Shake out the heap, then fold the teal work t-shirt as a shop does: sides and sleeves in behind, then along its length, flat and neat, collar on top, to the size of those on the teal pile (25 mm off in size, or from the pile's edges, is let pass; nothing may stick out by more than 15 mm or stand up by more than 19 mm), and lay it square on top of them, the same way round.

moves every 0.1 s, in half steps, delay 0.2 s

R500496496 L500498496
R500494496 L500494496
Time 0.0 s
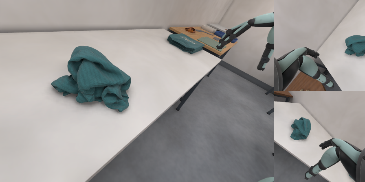C538 R566516323500600500433500574081t513490603i518589604m503590605e622524273 L456486278500600500567500426081t513510603i518411604m503410605e437480206 E455523

R502486496e502492502 L502486494e504490498
R502476494e504482502 L504476492e508476492
R504468492502500502500e508472502 L506466490502500502500e510464488
R504462492e508466504 L504462492e510458488
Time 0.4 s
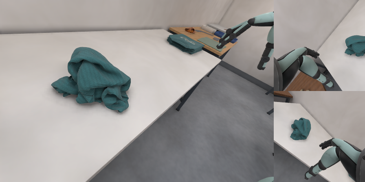C538 R565516323500600500433500574081t513490603i518589604m503590605e621524274 L456486279500600500568500426081t513510603i518411604m503410605e438479206 E455523

R502456496e508456506 L502456494e510454490
R500452498e506450508 L500452496e514452492
R498444496e504448510 L498446498e518452494
R498448496e504450508 L498448498502500500500e516454494
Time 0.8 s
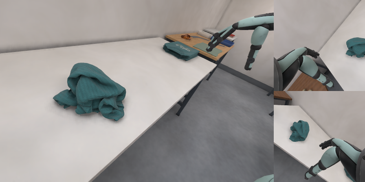C536 R559520330499600500432499573081t513490603i518589604m503590605e617528282 L451489283499600500568501427081t513510603i518411604m503410605e436481208 E455523

R500456498e506456504 L500456496e510456494
R500458496e506458502 L500460496e508458496
R500456496e506456502 L500458496e510458498
R500458498502500500500e506458502 L498460496e508458496
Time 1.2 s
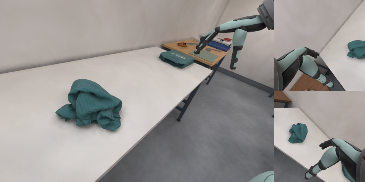C534 R554522335499600500431499572081t513490603i518589604m503590605e613531288 L446491288499600501569501428081t513510603i518411604m503410605e434485211 E455523

R500458498e506458502 L498458498e510460498
R498458496e504458502 L500460498e510460500
R498456496e504456502 L500458496e510460498
R498458496e504456502 L500458496e510460498
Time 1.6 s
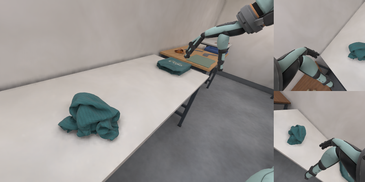C531 R547526341499600501430499572081t513490603i518589604m503590605e608532295 L440495293499600501570501428081t513510603i518411604m503410605e431486214 E455523

R500456498e504456502 L498458496e512460501
R500456498e502458502 L498460498e510462500
R500460496e504458500 L498460498e510464502
R498460496e504458500 L498460498e510464502
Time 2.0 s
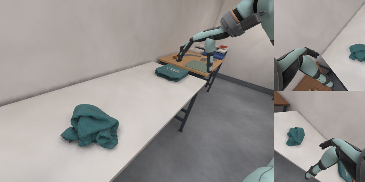C529 R542528346499600501430499571081t513490603i518589604m503590605e604534301 L435497298499600501570501429081t513510603i518411604m503410605e429489218 E455523

R498458498e500458502 L500458496500500500500e512464503
R500458498500500500500e500458502 L500460496e510464502
R500460496e502460500 L498462496e508464500
R498458496e502460502 L498460498e510464502
